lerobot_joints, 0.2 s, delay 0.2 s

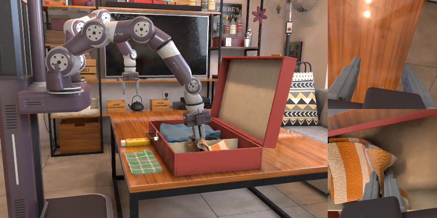R joints 12 51 22 72 0 26 80, 561 -290 101, 17 -4 -98, -98 3 -17, 11. L joints 34 11 43 86 1 39 -126, 376 399 217, 0 -1 -100, -100 2 0, 70. Torso joints 536. Base. Camera 171 -1273 423, 24 95 -18, 97 -24 0
{"right_j1.pos": 11.5, "right_j2.pos": 50.9, "right_j3.pos": 21.8, "right_j4.pos": 71.5, "right_j5.pos": 0.0, "right_j6.pos": 25.7, "right_j7.pos": 80.1, "right_grip.pos": 12, "left_j1.pos": 33.9, "left_j2.pos": 11.1, "left_j3.pos": 43.1, "left_j4.pos": 86.4, "left_j5.pos": 0.6, "left_j6.pos": 39.5, "left_j7.pos": -125.5, "left_grip.pos": 74, "t1.pos": 536.2, "forward.pos": 0.0, "left.pos": 0.0, "turn_left.pos": 0.0}

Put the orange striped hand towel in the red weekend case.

{"right_j1.pos": 12.2, "right_j2.pos": 52.4, "right_j3.pos": 23.1, "right_j4.pos": 72.2, "right_j5.pos": 0.6, "right_j6.pos": 25.4, "right_j7.pos": 78.9, "right_grip.pos": 7, "left_j1.pos": 33.9, "left_j2.pos": 11.1, "left_j3.pos": 43.1, "left_j4.pos": 86.4, "left_j5.pos": 0.6, "left_j6.pos": 39.5, "left_j7.pos": -125.5, "left_grip.pos": 74, "t1.pos": 536.2, "forward.pos": 0.0, "left.pos": -0.3, "turn_left.pos": 0.0}
